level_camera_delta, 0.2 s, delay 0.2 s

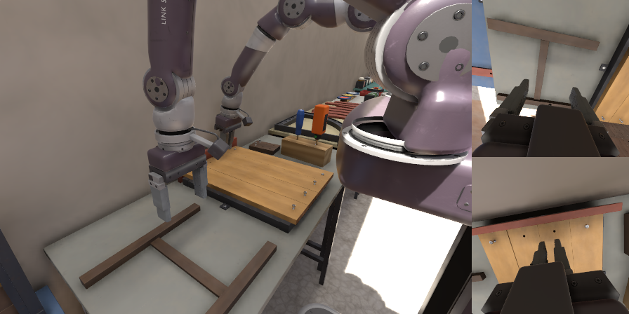R -39 319 799, -13 99 9, 59 0 80, 18. L -106 272 385, 0 100 1, 61 0 79, 84. Base. Camera 406, 0 41 91, 100 1 0

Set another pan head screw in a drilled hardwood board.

R565500582500501500500 L500500500 B500500500
